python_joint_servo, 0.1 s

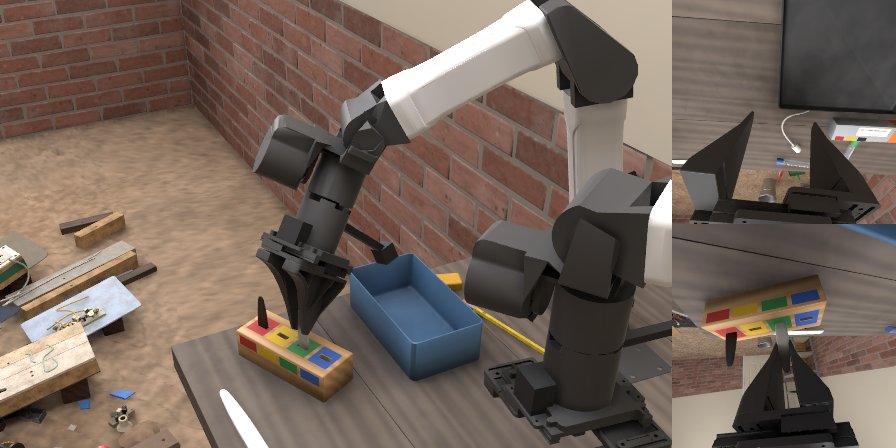R joints -17 9 110 34 63 -40, 444 -365 76, 53 31 -79, -50 87 0, 13. L joints 53 34 62 83 91 50, 271 -32 114, 2 0 -100, 5 100 0, 75. Camera 653 362 644, -29 -82 -50, -94 34 -3
right.servo_j([-0.302, 0.152, 1.914, 0.589, 1.102, -0.701])
right.gripper.move(0.013)
left.servo_j([0.928, 0.592, 1.080, 1.456, 1.590, 0.879])
left.gripper.move(0.075)

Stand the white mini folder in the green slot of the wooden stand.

right.servo_j([-0.301, 0.163, 1.944, 0.547, 1.103, -0.701])
right.gripper.move(0.009)
